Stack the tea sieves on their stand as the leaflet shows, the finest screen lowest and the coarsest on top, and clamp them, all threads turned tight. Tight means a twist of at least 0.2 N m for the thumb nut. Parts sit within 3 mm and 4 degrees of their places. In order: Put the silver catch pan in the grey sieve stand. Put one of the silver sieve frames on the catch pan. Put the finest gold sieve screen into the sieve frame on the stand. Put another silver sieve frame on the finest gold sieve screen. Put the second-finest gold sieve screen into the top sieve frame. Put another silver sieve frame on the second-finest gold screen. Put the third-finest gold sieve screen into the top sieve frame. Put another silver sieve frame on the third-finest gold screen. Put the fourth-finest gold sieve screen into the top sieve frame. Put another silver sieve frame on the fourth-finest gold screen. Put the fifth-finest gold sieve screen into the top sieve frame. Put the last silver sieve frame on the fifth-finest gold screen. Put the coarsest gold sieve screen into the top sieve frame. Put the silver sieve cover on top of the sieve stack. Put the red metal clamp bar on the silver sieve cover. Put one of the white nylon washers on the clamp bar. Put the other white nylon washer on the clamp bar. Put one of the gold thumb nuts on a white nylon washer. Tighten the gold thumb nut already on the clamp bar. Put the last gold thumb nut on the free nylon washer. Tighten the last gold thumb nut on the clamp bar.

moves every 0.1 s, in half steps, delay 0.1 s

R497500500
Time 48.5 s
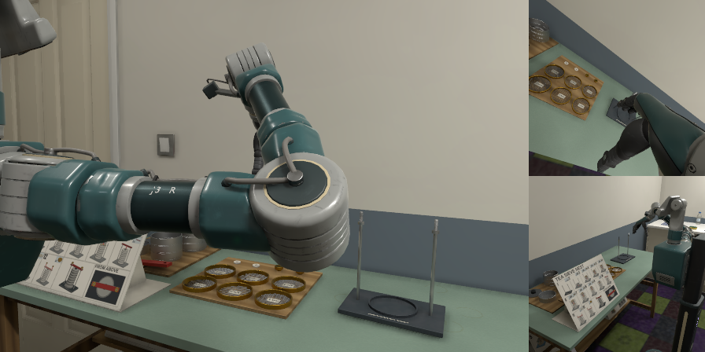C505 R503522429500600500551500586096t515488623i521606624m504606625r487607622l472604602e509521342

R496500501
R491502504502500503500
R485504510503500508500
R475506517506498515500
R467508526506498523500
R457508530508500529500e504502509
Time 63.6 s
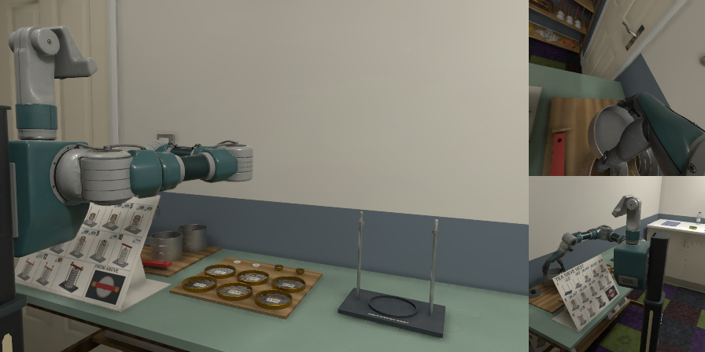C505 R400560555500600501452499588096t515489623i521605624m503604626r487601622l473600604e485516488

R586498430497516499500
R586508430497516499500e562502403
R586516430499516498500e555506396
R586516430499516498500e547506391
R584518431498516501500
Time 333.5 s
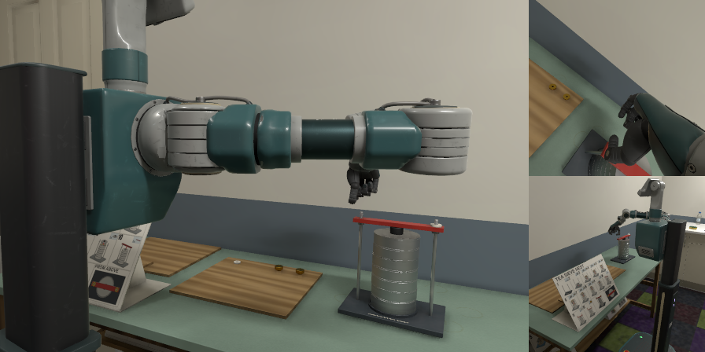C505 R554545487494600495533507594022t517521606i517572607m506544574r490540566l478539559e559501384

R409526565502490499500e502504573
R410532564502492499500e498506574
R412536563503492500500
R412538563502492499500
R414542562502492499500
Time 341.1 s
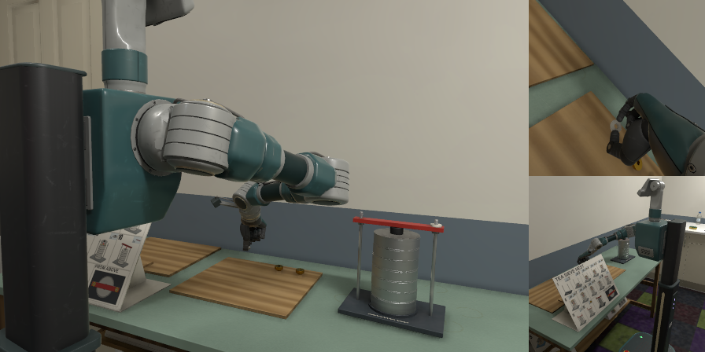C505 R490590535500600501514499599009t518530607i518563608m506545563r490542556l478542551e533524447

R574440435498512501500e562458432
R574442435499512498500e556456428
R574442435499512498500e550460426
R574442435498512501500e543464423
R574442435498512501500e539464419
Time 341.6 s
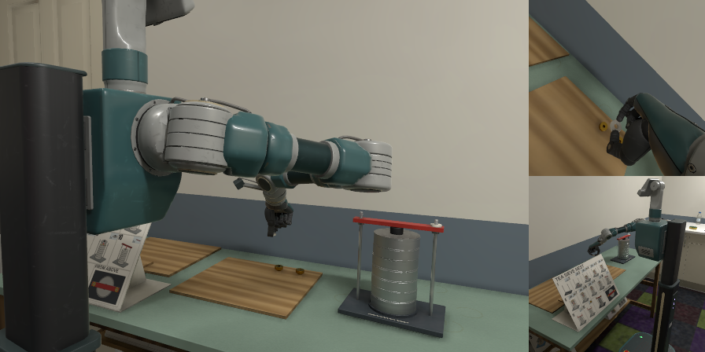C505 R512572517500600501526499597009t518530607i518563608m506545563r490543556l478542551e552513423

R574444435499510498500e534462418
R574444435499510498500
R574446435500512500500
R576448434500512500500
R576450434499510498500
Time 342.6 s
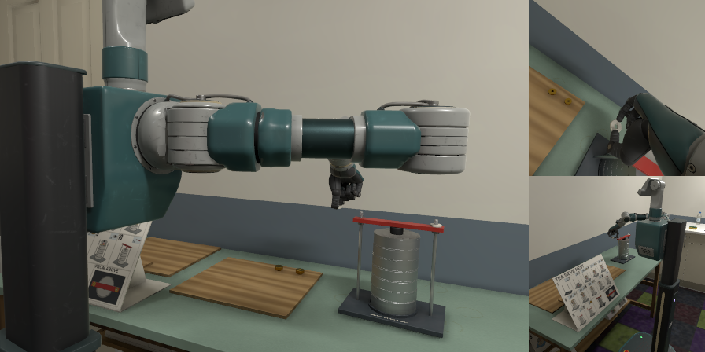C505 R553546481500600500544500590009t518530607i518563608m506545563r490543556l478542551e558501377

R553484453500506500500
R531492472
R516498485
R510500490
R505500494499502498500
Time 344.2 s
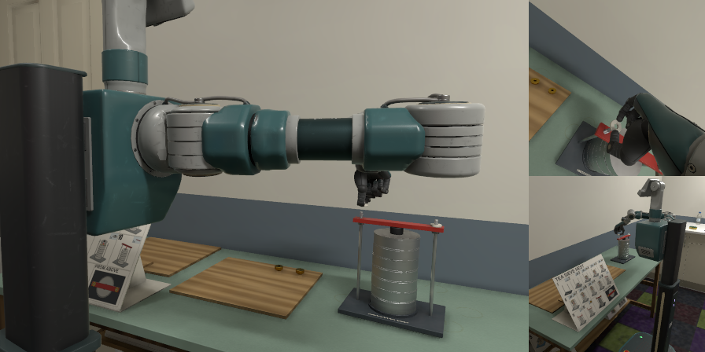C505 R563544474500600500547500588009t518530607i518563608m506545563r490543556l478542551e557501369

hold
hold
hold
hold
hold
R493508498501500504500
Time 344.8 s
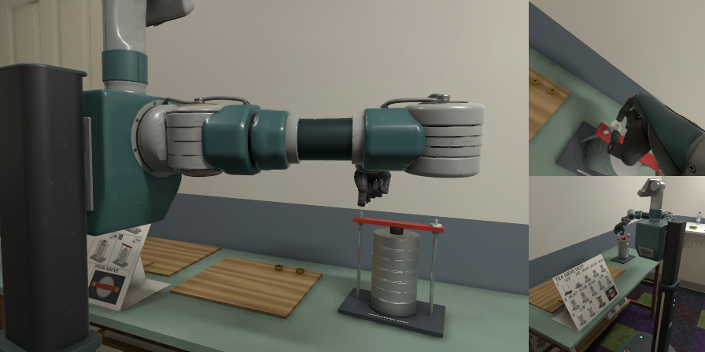C505 R563544474500600500547500588009t516530606i518563608m506545563r490543556l478542551e557501369

R491516494500500507500
R494518495502500506500
R495514496
R496512498
R497512500
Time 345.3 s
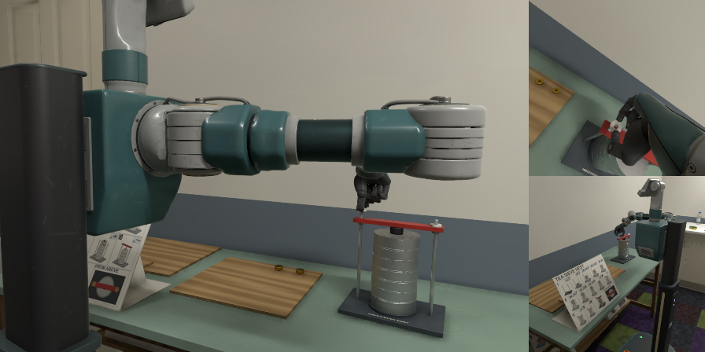C505 R562547473496600501547501588009t516530606i518563608m506545563r490543556l478542551e556502367

R497514500
R497514500
R497514500
R497514500
R497510500
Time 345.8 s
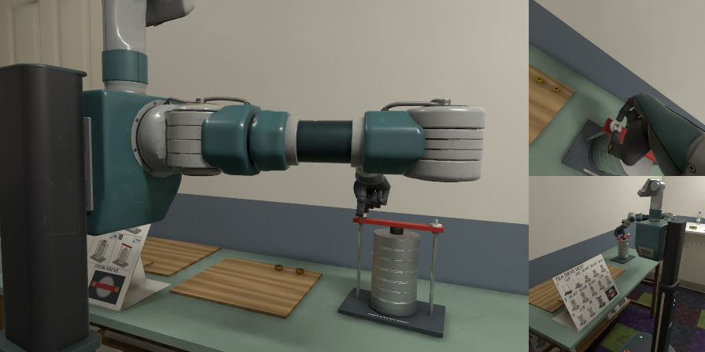C505 R562551473496600501547501588009t516530606i518563608m506545563r490543556l478542551e556502367

hold
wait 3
Rt500501500i500497499
Rt499500500i500499500
Rt500499500i500501500
Rt500498500i500502500
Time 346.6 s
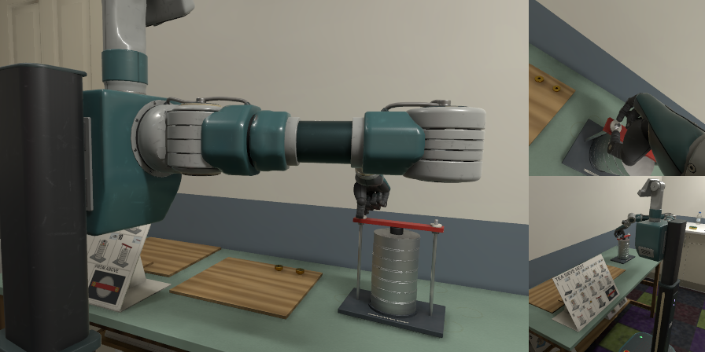C505 R562551473496600501547501588009t516530606i518563608m506545563r490543556l478542551e556503367

Rt500497501i500503500
Rt500496500i500503500
Rt500496500i499505500m500499505r500499502l500500502
Rm500498507r500498506l501498505
Rt501499500m500498507r500499504l501497505
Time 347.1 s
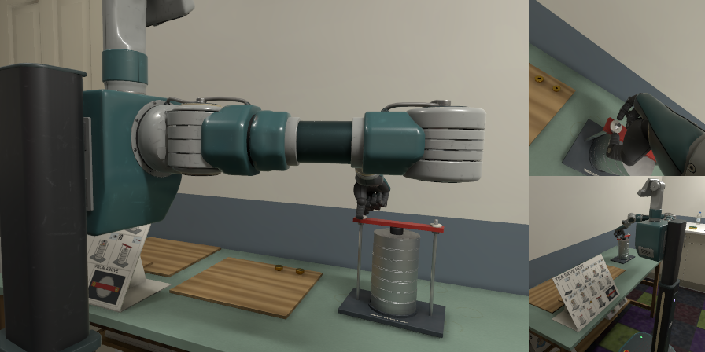C505 R562551473496600501547501588016t516525606i517567608m506545564r490543556l478542551e556503367

Rm500500506r501497504l501498504
R497494500r500498504l500500503
R497484500m500501503l500500502
R497476500r500500502l500500502
R497476500r500501501
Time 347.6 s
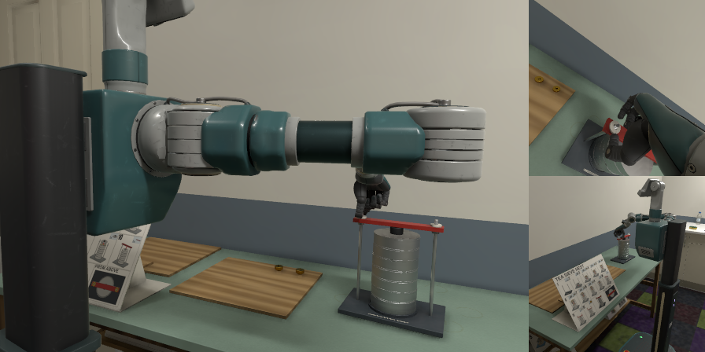C505 R562550473496600501547501588018t517524607i517570608m506544573r490539564l478540558e556502367

R497480500r500501501
Rr500501501
hold
Rr500500501
hold
Rt500500501i500501502m500500501
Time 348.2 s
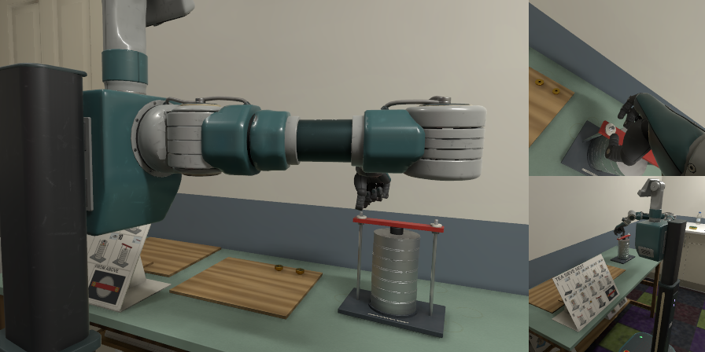C505 R562546473496600501547501588018t517524606i517570608m506544574r490540566l478539559e556502367

Rt501494508i500508510m499501511
Rt501482516i501521516m498509531
Rt501471515i505529512m499537546
Rt498472507i506521505m501559536
Ri505509501m502544516
Rt498493499i503505500m502527502
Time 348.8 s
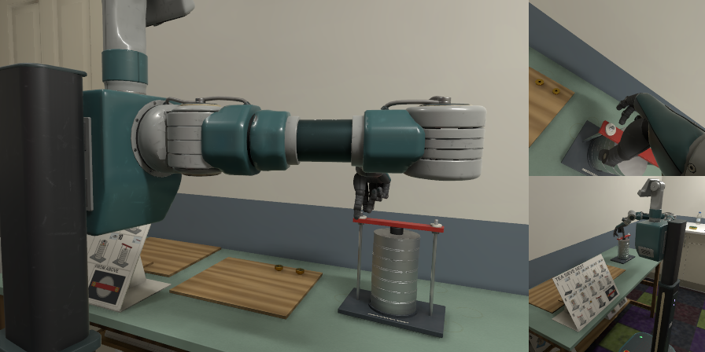C505 R562546473496600501547501588089t517492624i522602625m505590626r490540566l478539559e556502367

Rt499497499m500510499
hold
R494500502t499507501i500497500m500498499
R485502516500502500500t499512501i500492500m500491500
R473504535500506500500t500516501i500490500m500487500
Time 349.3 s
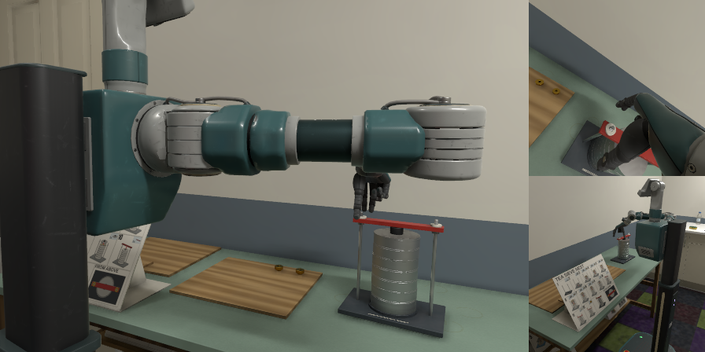C505 R561546473496600501547501588096t515490623i523602626m506605625r490540566l478539559e556502368

R457512557498508501500t500513500i500492499m500487500e512492566
R446520572498512501500t500513500i500491499m500488500
R440534584499512498500t500514500i500489500m500488500
R440548584499514498500t500507500i500488500m500488500
R441558578500514497500t500504500i500490500m500494500
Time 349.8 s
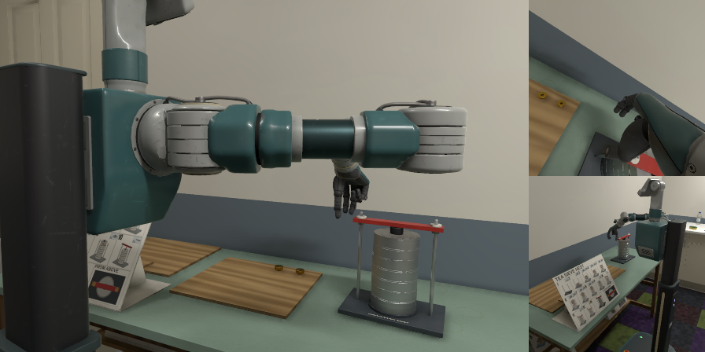C505 R551550488496600500554502584057t515513624i523585625m506585625r490540566l478539559e559501386

R443568574500512497500t500502500i500495500m500495500
R447576569500510497500t500498500i501500500m500499500
R452584566502510499500t500503500i500498500m500497500r500500499e478534588
R456590558499510498500t500501500i500498500r500501500
R460592554500508497500t500503500m500499500r500501500
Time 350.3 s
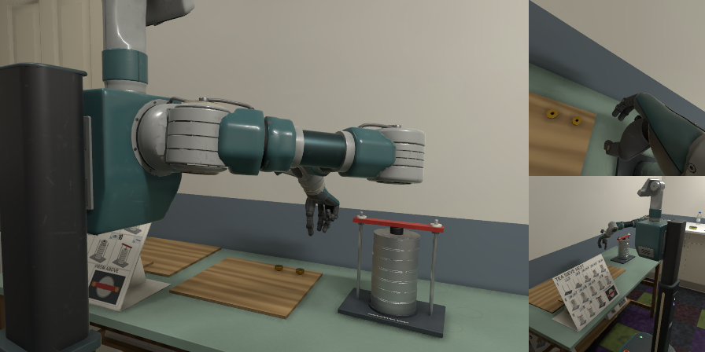C505 R537568508498600500563501578046t515516624i524577625m506577625r490540566l478539559e556509412

R463592547500508497500t500507499i500496499m500497499r500500498l501500499
R468586541500508497500t500501500i500501500m501500500r500499500l501500500
R475570531i500501500e471534544
R483552520502502499500m500501501r500500501
R490526510502502499500
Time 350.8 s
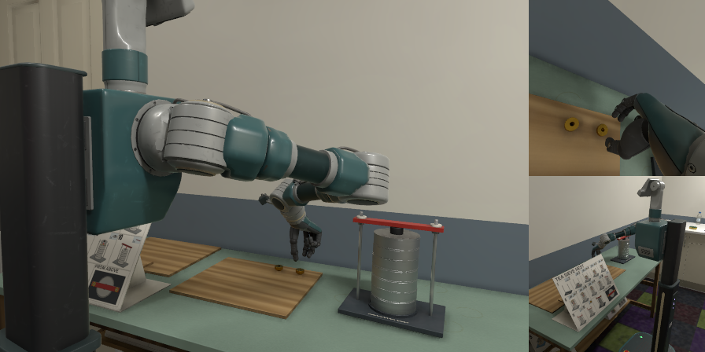C505 R529592521500600500568500573040t515520624i524575625m507575625r490540566l479539559e547522430

hold
hold
R499500498
hold
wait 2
R502518499
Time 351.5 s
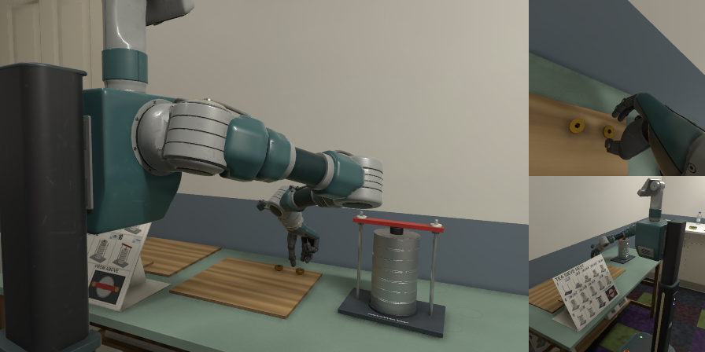C505 R528594521500600500569500573041t515519624i524575625m506575626r490540566l479539559e546523430

R505534496t500503500i500498500m500497500
R505542496t500505500i500496500m500494500
R502536499t500505500i500496500
R497522500t500504500i500496500m500494500
Rt500504500i500496500m500495500
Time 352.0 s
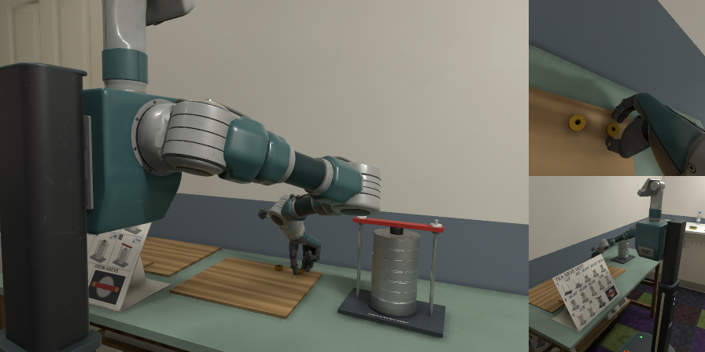C505 R529601521500600501569499573032t515523624i524571625m506569625r490540566l479539559e545527430

Ri500496500m500495500
Rt501505500i500496500m500495500
Rt501505500i500496500m500495500
R499510498t501506500i500496500m500495500
Rt501507500i500495500m500499500
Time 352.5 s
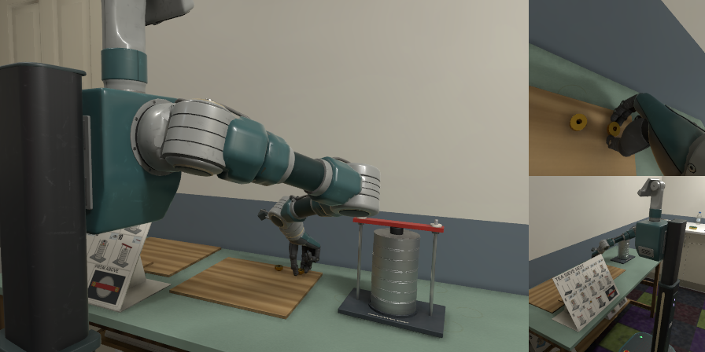C505 R529601521500600500568500573024t514525625i524565625m506563625r490540566l479539559e545527430

Rt501502499i500495500
Rt501502499i500495500
Rt501509498i500499499m500497499
Rt502515497i499498498m500495498r500500498l500500498
Rt502520495i499496498m500493497r500500497
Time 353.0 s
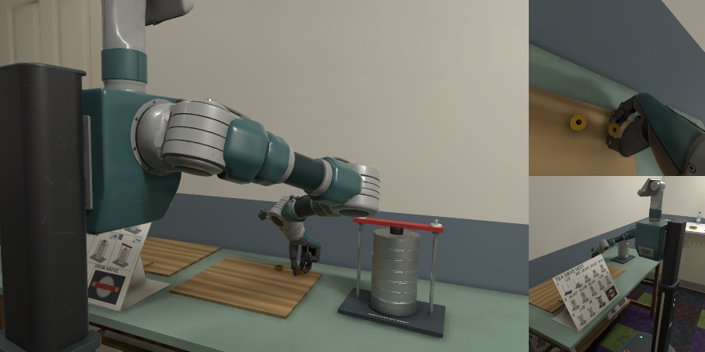C505 R529601521500600500568500573021t514525625i524560625m506561625r490540566l479539559e545527430

R500506497t503520495i499495498r500500497l500500497
R502496499r500500497
R502478499t502518496i499494499r500500497l501501498
R504452492500494500500t501516496i499493498m499492497r500500497l501501498e518468487
R512432483500488500500e529452471
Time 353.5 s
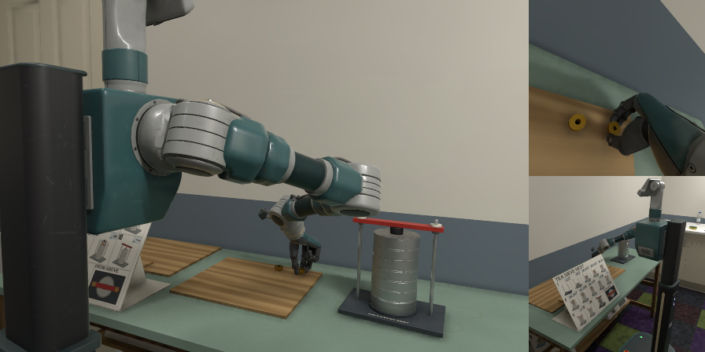C505 R529600521500600500568500573019t515528624i524562625m507562625r490540561l479540556e545526430

R529424471502476499500r500500497l500500498
R539424461502466499500
R544424455502462499500i498492498r500501498l500500498
R545426454500462500500
R545428454500462500500
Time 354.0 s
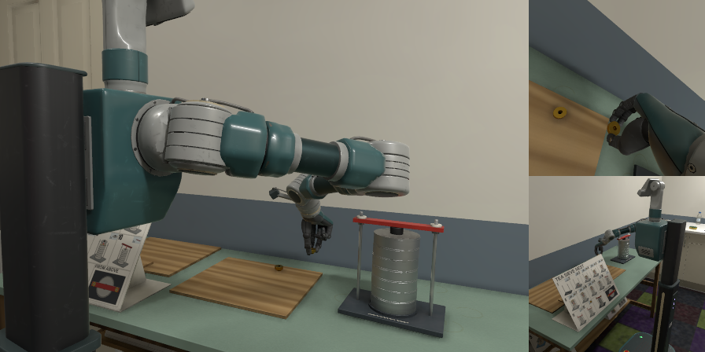C505 R537581513500600501550499587018t515528625i524562625m506561625r491540558l479540552e555514415

R547430453500460500500r499501499l500501499e519454421
R549430451502460499500
R550432450502462499500
R551436447500462500500t501515496r500502499
R552438446499462498500
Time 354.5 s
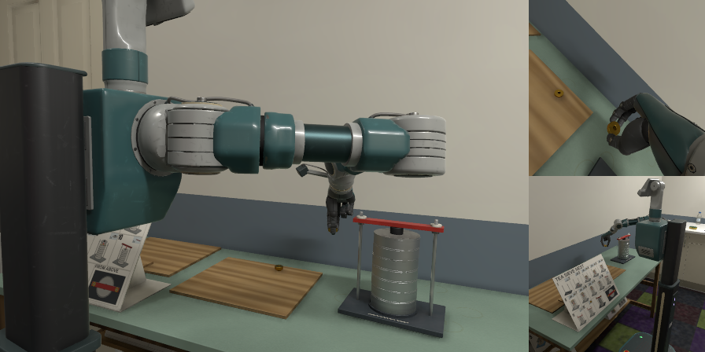C505 R552561499500600501514499599018t515528625i524562626m506561625r490542557l478541551e559503391

R554442445500460497500
R556444444502460499500
R559448442500462500500
R562452439499462498500
R564456435499460498500e497492482
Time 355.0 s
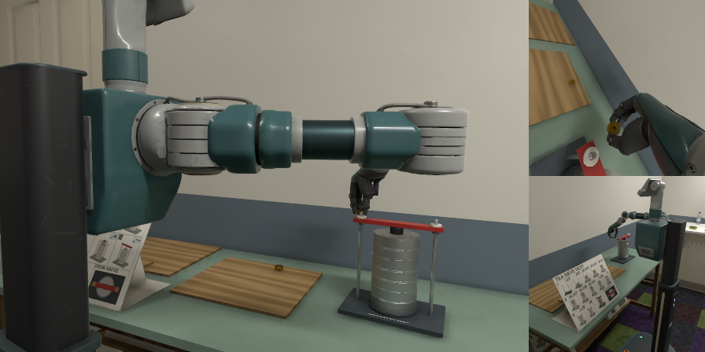C505 R566547486500600501482499598018t515528625i524562626m506561625r490543556l478541551e559501381

R567462433499460498500e497488490
R570470430499462498500
R572480426499462498500
R572490426499466498500
R567500433499470498500
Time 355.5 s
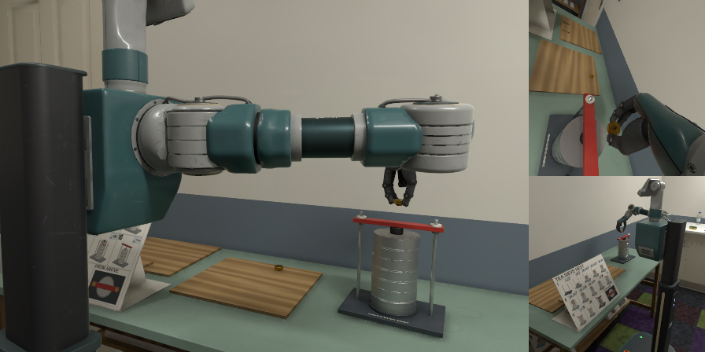C505 R585537468500600501449499586018t515528625i524562626m506561625r490543556l478541551e558500379

R549506451499480498500
R527510470497488500500
R512508483497494500500t500515496i498491497
R507506490499496498500
R504502492
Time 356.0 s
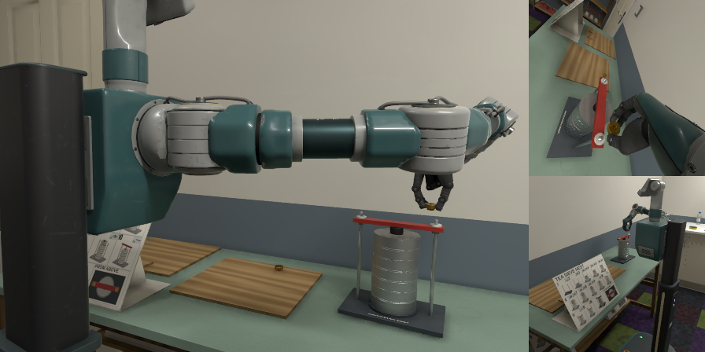C505 R596538456499600501436499576018t514528625i524562626m506561625r490543556l478541551e559500383

R502502496499498498500
hold
hold
R496500498
hold
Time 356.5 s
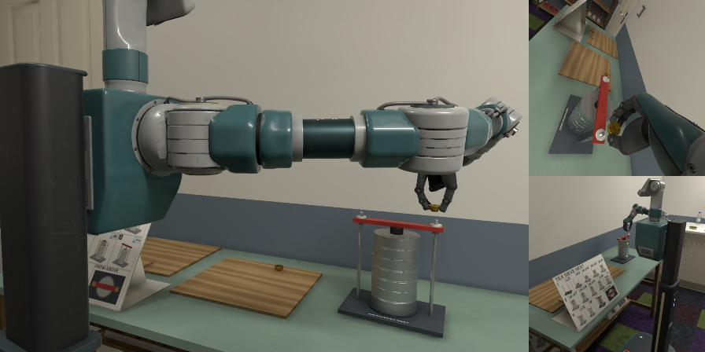C505 R597538455500600500434500575018t513528625i524561625m506561625r490543556l478541551e559500383

hold
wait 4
R498508491
R499516486
R499518486
R497514492
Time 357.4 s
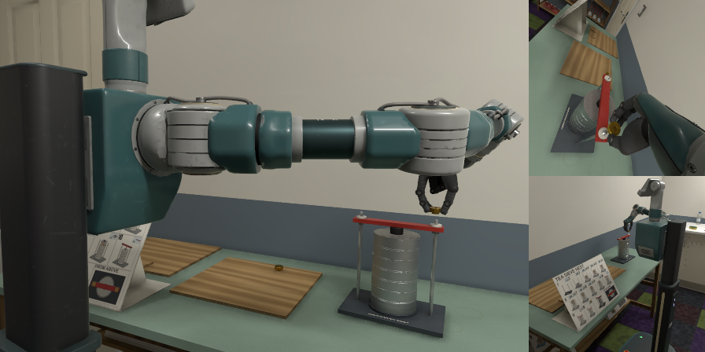C505 R598541453500600500434500575018t513528625i524561625m506561625r490543556l478541551e559501381

R498514497
R496512498
R497512500
R497512500
R497508500
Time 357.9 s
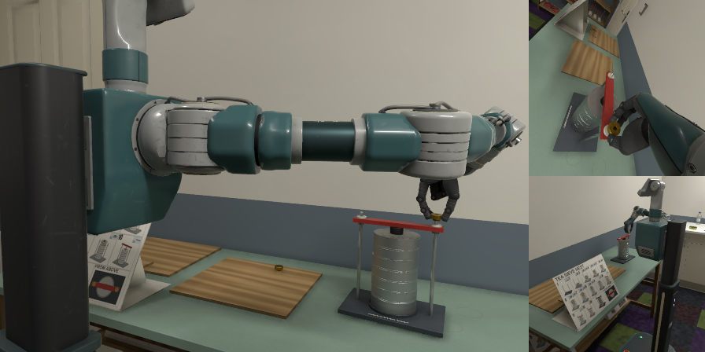C505 R598544453500600500434500575018t513528625i524561625m506562625r490543556l478541551e559502381

hold
Rt503515496
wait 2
R499502498500546500500
R500502500498592501500e483494403
R499500498501608502500
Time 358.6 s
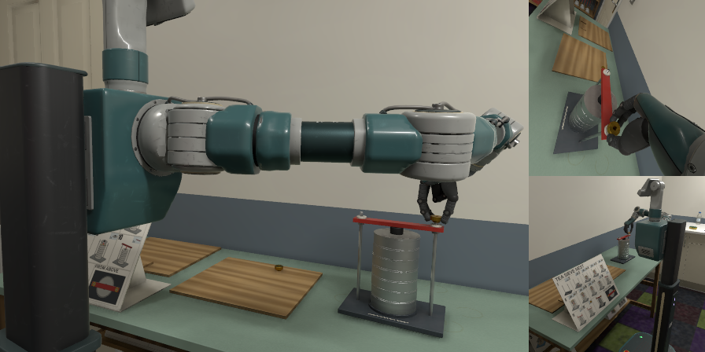C505 R598545453500600500452500588018t515528625i524561625m506561625r490543556l478541551e558503377

R497500500501604502500
R497500500501596502500
R497500500501590502500
R497502500503588500500
R496502498500590500500
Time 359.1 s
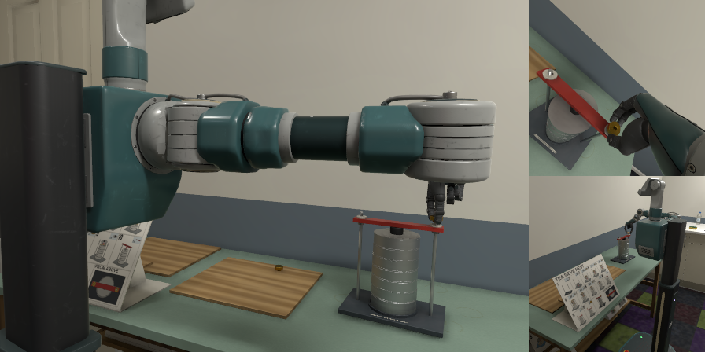C505 R598545453500600500545500589018t514528625i524561625m506561625r490543556l478541551e553501357

R496502498501590502500
R497502500500596503500t501514496i498490496
R496504498500602503500
R497504500497608502500
R496504498497612502500
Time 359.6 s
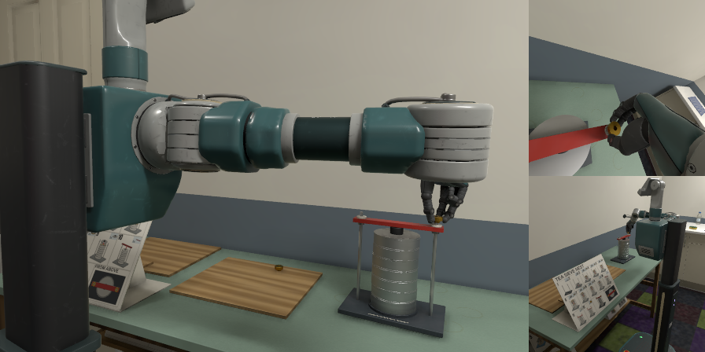C505 R598544453500600501598500521018t513528624i524561625m506561625r490543556l478541551e556502365

R496506498497614502500
R494506499498616504500
R494506499497592502500t502508499i499496499m500496499
R494506499497548502500t501500500i500501500m500500501
R493504498498516501500t501499500m500501500
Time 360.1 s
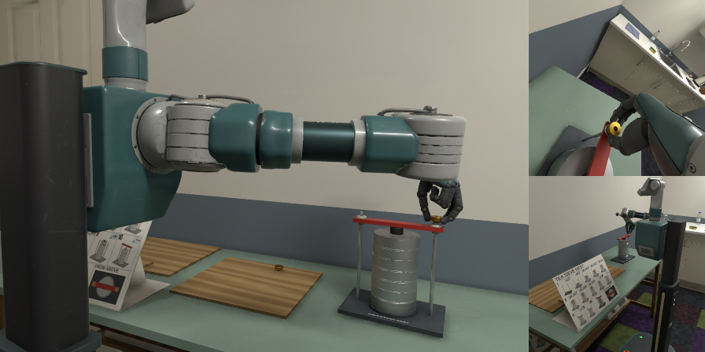C505 R599544453501600500581500442019t513527625i524561625m506562626r490543556l478541551e559503386

Rt500499500i500502500m500502500
Rt500499500i500502500m500502500
R496502501t500498500i500502500m500503500
Rt501495500i500507500m500507500r500498504l500500502
Rt501497500r500499503l500499503
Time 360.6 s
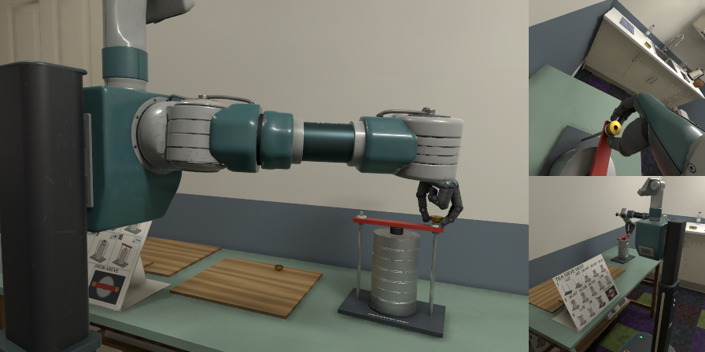C505 R598545453500600500581500441028t513524625i524567625m506566625r490542557l478541552e559504386

Rt501499500m501505500r500498507l501498506
Rt501500500
R497500500500482500500r500500504l500500503
R498500501500440500500r500500502l500500502
R498500501502404499500r500500502l500500502
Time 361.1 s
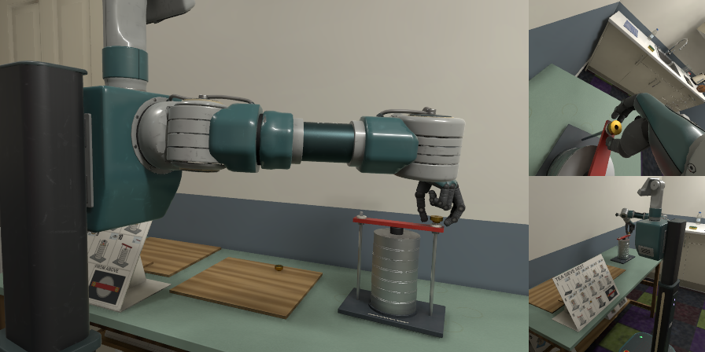C505 R598545453499600500590500457034t514522625i524571625m507571625r490541564l479540558e559504382

R496500501500390497500
R494500502500386497500
R494498502503386498500
R494496499503388498500
R496496498503398498500
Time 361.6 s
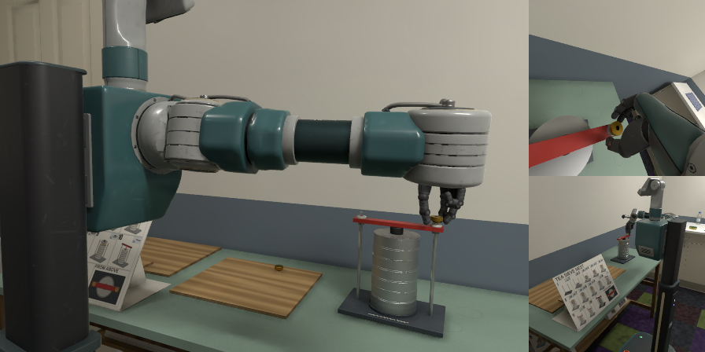C505 R598545453499600499589501545034t514522625i524571625m507571626r490541566l479540559e555503363

R497498500503406498500t501503500m500498500
R497500500503410498500t501506500i500496501m500495500
R499498498503412498500t500506500m500495500
R499498498502412499500t500506500i500495500m500494500e511500524
R497500500502408499500t500505500i500493500m500494500
